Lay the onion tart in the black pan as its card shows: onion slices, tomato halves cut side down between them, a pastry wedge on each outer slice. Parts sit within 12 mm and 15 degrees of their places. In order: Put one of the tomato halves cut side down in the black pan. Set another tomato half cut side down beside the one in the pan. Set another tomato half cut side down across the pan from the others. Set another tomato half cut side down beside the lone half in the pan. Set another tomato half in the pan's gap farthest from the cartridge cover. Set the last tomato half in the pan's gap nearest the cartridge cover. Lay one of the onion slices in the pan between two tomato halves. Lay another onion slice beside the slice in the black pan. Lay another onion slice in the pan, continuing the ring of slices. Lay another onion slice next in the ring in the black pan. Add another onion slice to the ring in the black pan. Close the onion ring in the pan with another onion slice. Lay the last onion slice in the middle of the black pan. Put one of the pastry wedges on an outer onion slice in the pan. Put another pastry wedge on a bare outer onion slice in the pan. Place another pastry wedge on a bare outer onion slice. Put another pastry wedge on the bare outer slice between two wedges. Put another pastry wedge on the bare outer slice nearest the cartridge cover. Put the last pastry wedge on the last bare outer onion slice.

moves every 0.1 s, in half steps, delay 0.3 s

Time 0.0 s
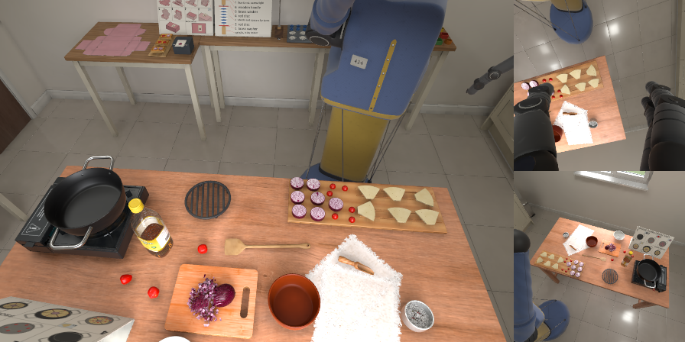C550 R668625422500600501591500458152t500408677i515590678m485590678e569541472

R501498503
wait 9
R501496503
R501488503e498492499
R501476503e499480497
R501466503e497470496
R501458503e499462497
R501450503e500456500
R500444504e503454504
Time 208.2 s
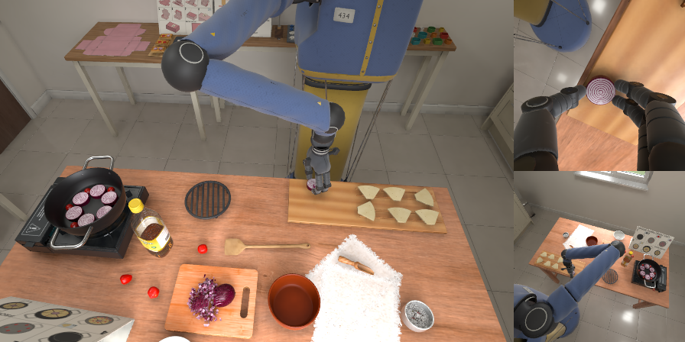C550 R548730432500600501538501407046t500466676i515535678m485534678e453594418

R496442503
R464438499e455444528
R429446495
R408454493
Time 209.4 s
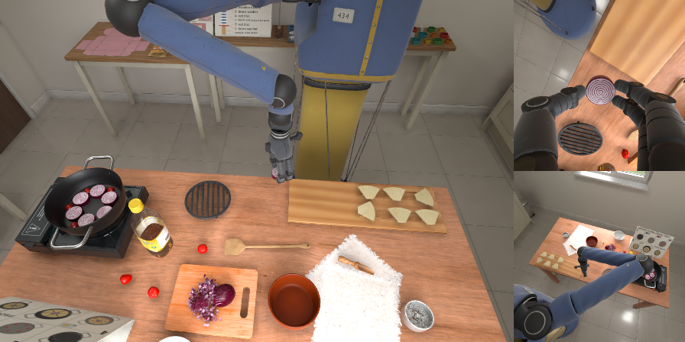C550 R507706427501600500538500407046t500466676i515535678m485534678e414572454

R403472490e450492596
R402472492e455496594
R399472492e461498591
R402474492
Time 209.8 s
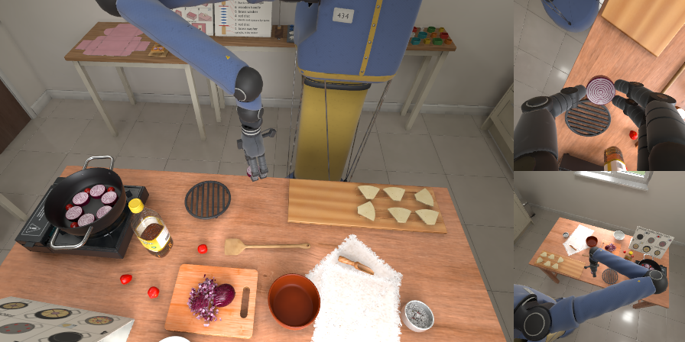C550 R485700425501600500538500407046t500466676i515535678m485534678e401569475

R403474490
R401474489
R399474488e484502562
R400476486e486500554
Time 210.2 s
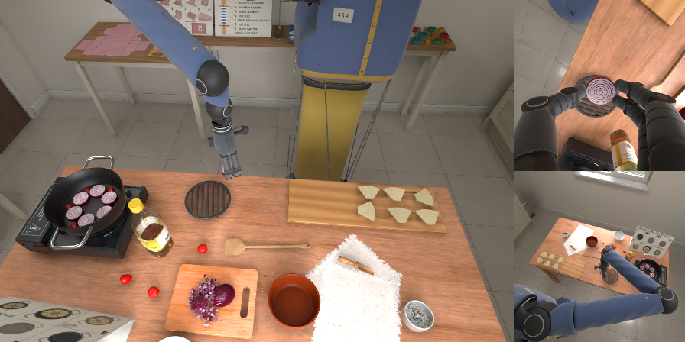C550 R463695422501600500538500407046t500466676i515535678m485534678e393569495

R401474484e489506544
R403476485e491504541
R403480485e494506531
R400478482e495506525
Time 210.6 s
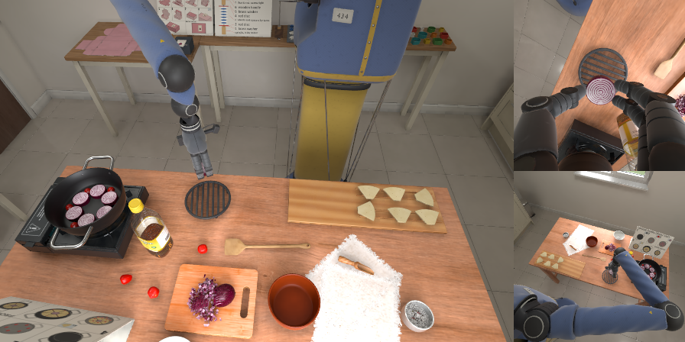C550 R440690419501600500538500407046t500466676i515535678m485534678e389570508

R401478480501500503500e497500514
R402482478e499500506
R403482476e501500494
R402484475e502498488
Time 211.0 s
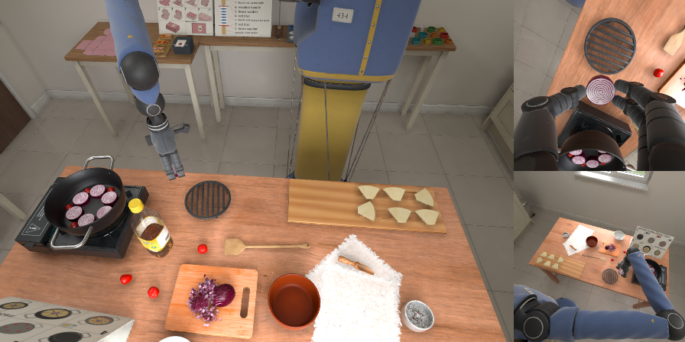C550 R418687414501600500538500407046t500466676i515535678m485534678e388571514

R403484474e503496481
R404486472e506496473
R404486467e509492464
R405488466e511490456
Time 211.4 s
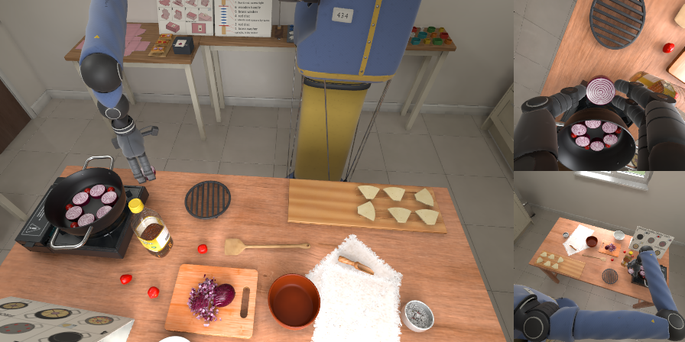C550 R396684408501600501538500407046t500466676i515535678m485534678e388570513

R406490464
R407492462
R409494461
R422496464
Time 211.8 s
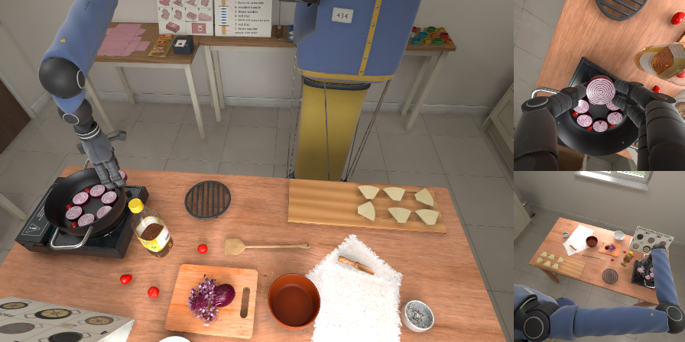C550 R374682400501600500538500408046t500466676i515535678m485534678e390567505

R438498468e523504430
R459498480e519502444
R475494486
R491494495
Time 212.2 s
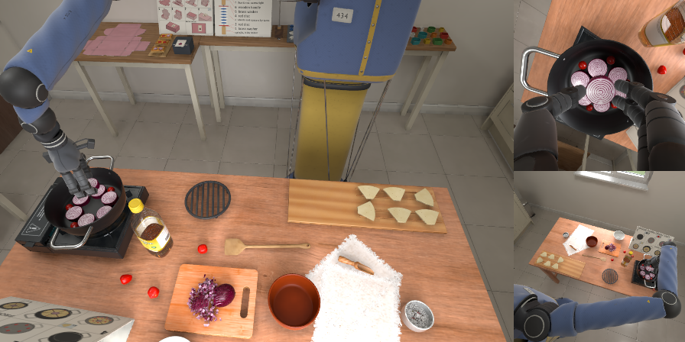C550 R356682392501600501538500408046t500466676i515535678m485534678e394567492

R500496500
hold
hold
hold
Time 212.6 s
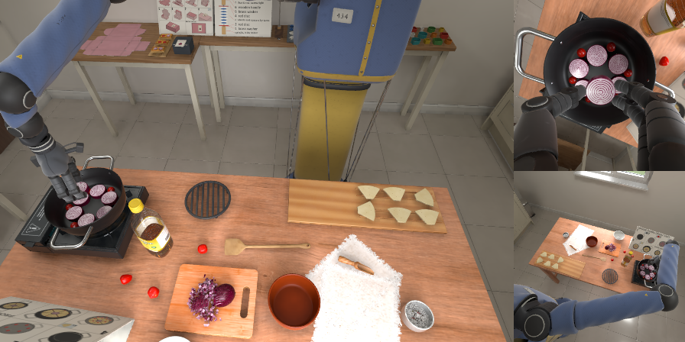C550 R352682390500600500538500408046t500466676i515535678m485534678e396567488

R504520502
R503546504
R502560505
R503560504
R503554504e502546485
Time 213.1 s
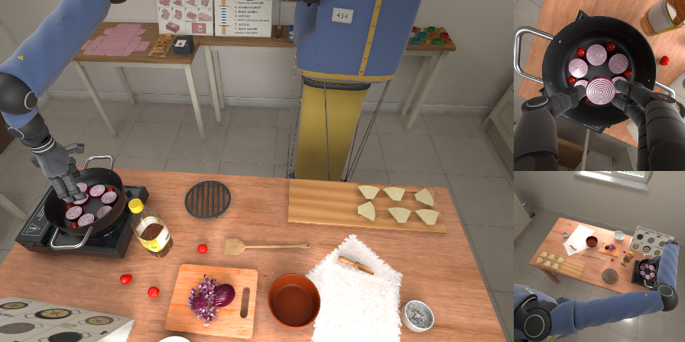C550 R352686390500600500538500408046t500466676i515535678m485534678e396569487

R505544503
R503532504
R504520502
R503510504
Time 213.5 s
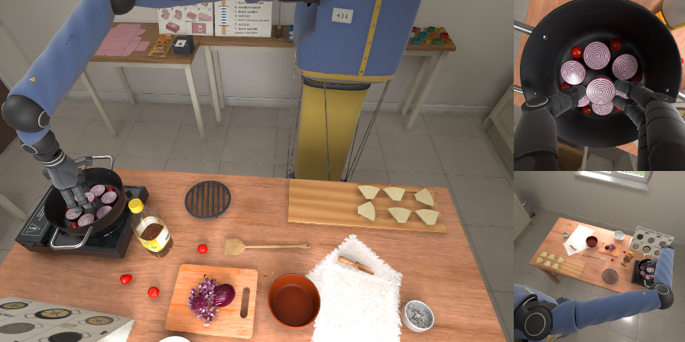C550 R352700390500600501538500408046t500466676i515535678m485534678e396577486

R503504504
R503504504
hold
hold
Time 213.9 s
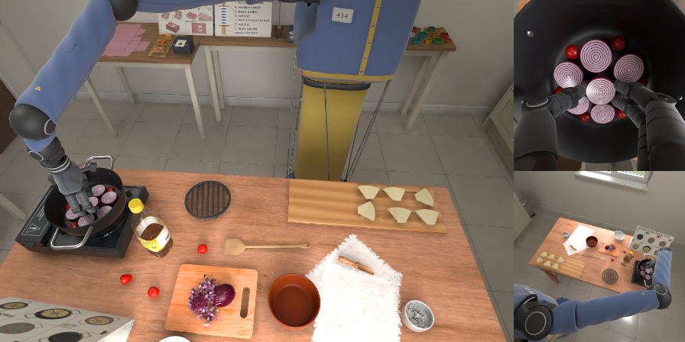C550 R352703390500600500538500407046t500466676i515534678m485534677e396578485

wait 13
R503500504t500503500i500497500m500498500
R503496504t500501500i500499500m500499500
Rt500499500i500501500m500501500
Rt500498500i500503500m500503500
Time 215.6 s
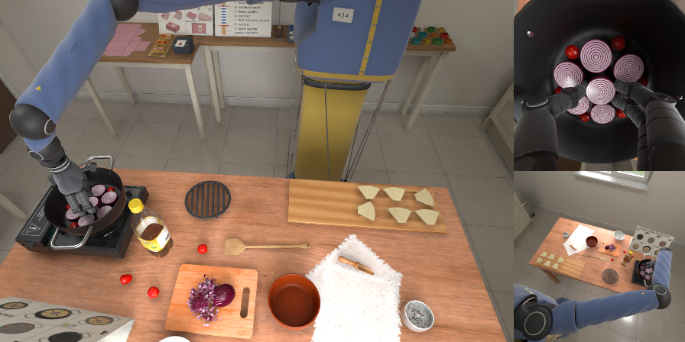C550 R352703390500600500538500408046t500466676i515534678m485534677e396579485

R504494505t500497500i500503500m500503500
R503486506
R505464512t500498500
R509442521
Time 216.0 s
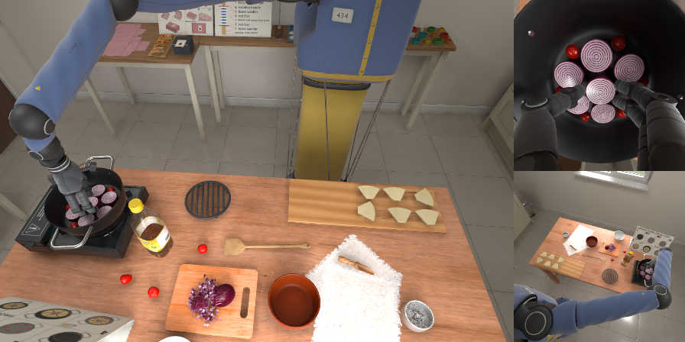C550 R352703390500600500538500408050t500463676i515536677m485536677e395578486

R526430535500502500500t500499500m500501500
R548430542t500499500
R573446542e485486556
R595464539e488488551
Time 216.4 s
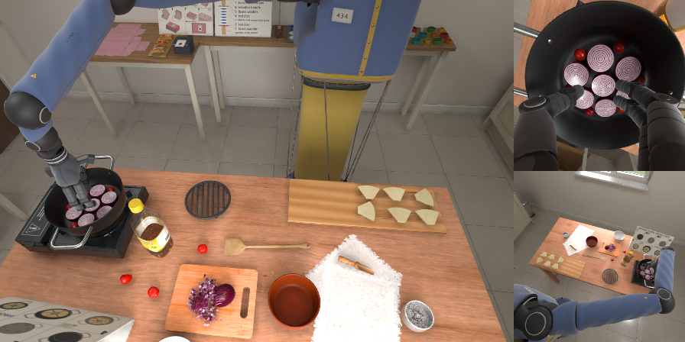C550 R354693394500600500537500407053t500462676i515537678m485537677e393574494

R605480533501502498500
R607486529
R607490529
R612492530501502498500
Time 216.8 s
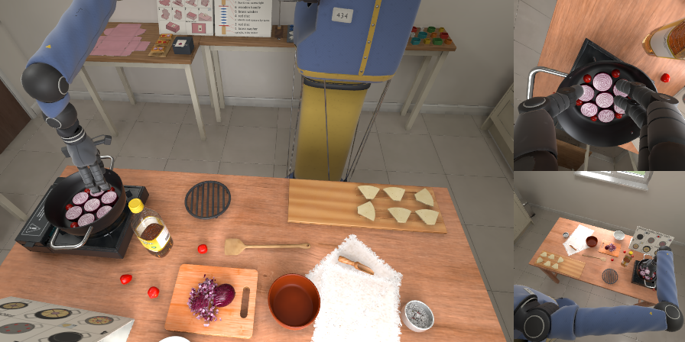C550 R372684403499600499537499407054t500461676i515537678m485537677e389572509

R610496529e498502512
R611498527502502496500e500498504
R613500519502502496500e501496494
R614502513
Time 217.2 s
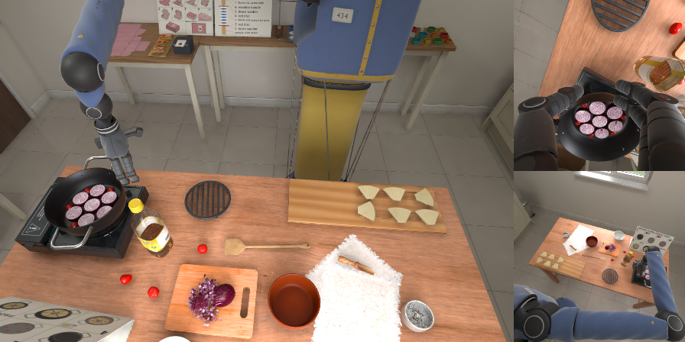C550 R395683409498600499535499406054t500461676i515537678m485537677e387573515

R614506508501502498500
R613508505
R613510503501502498500e508492461
R615510502501504498500
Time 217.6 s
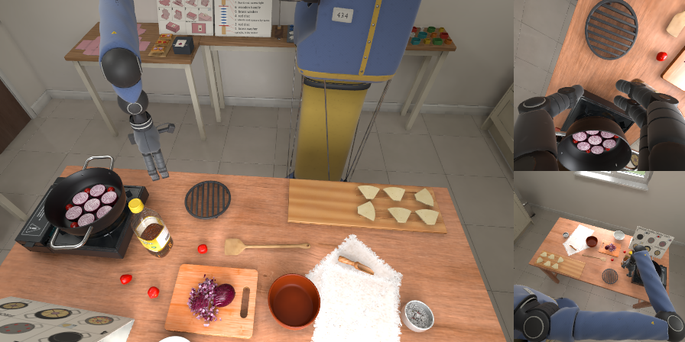C550 R419684412499600499534500406054t500461676i515537678m485537677e388572513

R612510500
R613512498
R613512498499502497500e519496437
R612512496499504497500e525490429
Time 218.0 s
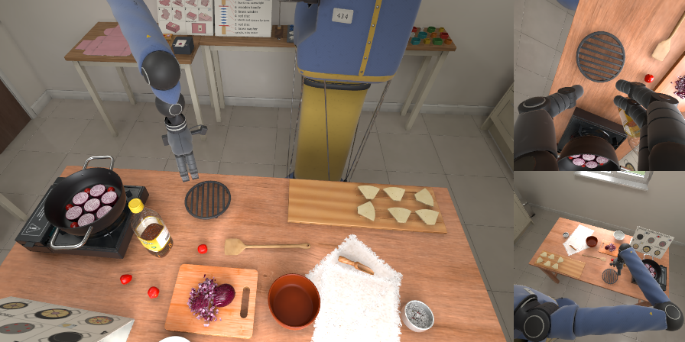C550 R442686413499600500532500405054t500461676i515537678m485537677e391571502

R612512496
R612512496501502498500
R610512495e535502421
R610514495499502497500e544502417
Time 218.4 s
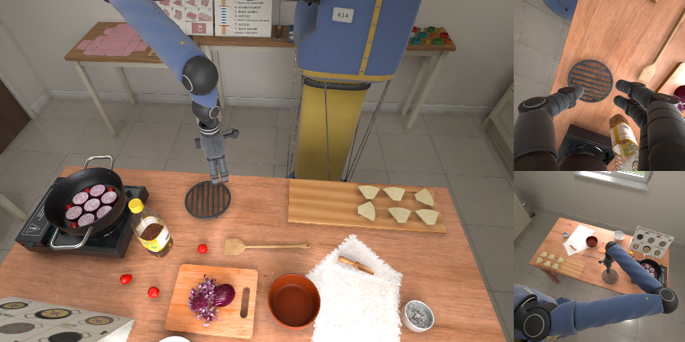C550 R466690412499600500530500405054t500461676i515537678m485537677e397569485

R611514493499504497500e546504416
R610514492e551508416
R610514492498502499500e556510415
R610514492498502499500e560512416
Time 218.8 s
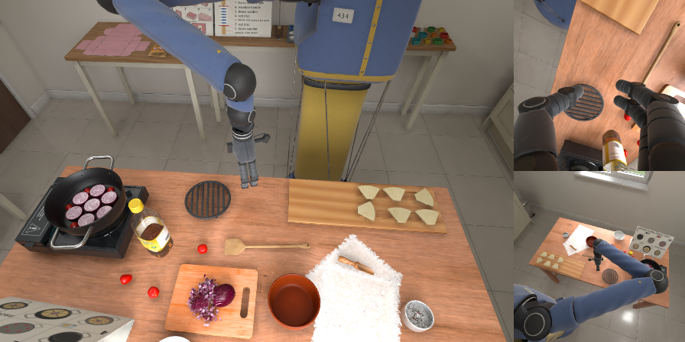C550 R490693411499600500528500404054t500461676i515537678m485537677e407568465

R610514492501502498500e563514418
R611514490501504498500e567516420
R611514490e573518421
R608516491498502499500e575518427
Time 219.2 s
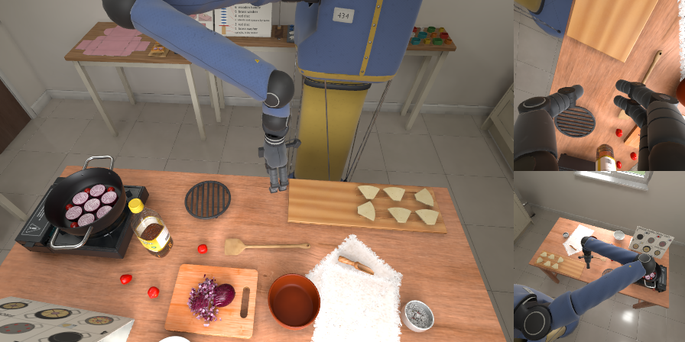C550 R513697409499600500526500403054t500461676i515537678m485537677e422570445

R611516490498502499500e584520427
R611514490498502499500e582522434
R609514489498502499500e584524439
R608516491e586524443
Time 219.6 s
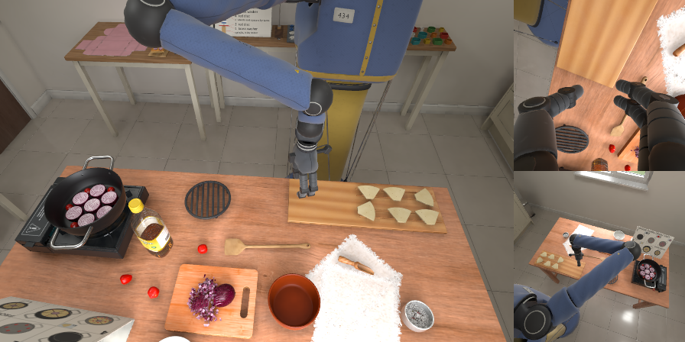C550 R537701406499600500524500403054t500461676i515537678m485537677e441573427

R608516491498504499500e586524447
R609516489e593526451
R609518489500502500500e591524454
R609516489501502498500e595526461
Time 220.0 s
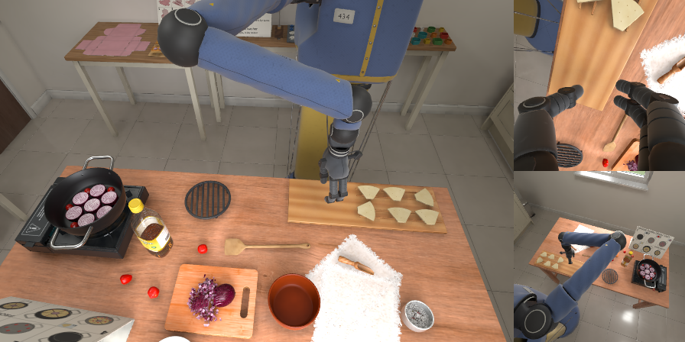C550 R560705404499600500522500402054t500461676i515537678m485537677e462577413

R610514487498502499500e597522465
R609518489498502499500
R610516487498502499500
R607518488498502499500e597524478
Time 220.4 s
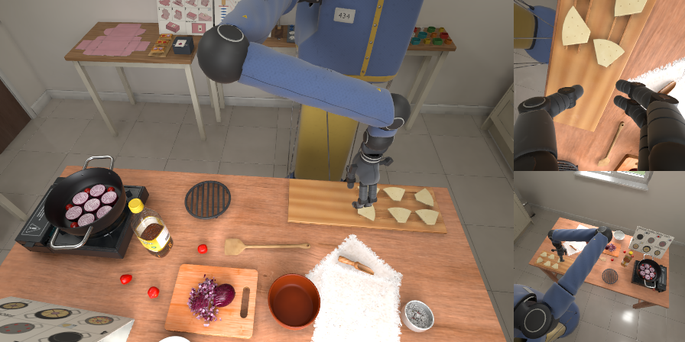C550 R583709401499600501520501402054t500461676i515537678m485537677e485582404

R609518489498502499500
R608516486498502499500
R605518487498502499500
R609518489498502499500
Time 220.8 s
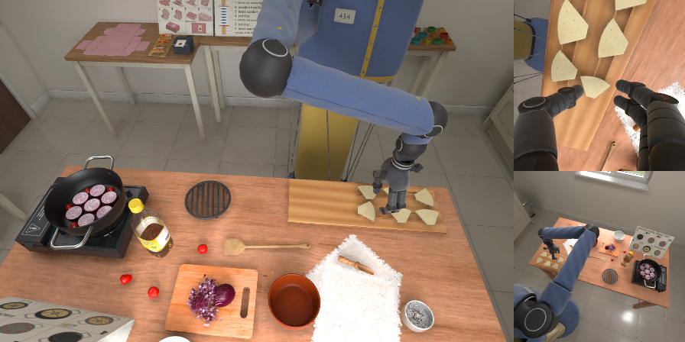C550 R607713399499600500518501402054t500461676i515537678m485537677e508587399

R610518487
R605516487498502499500
R590514490
R573512492
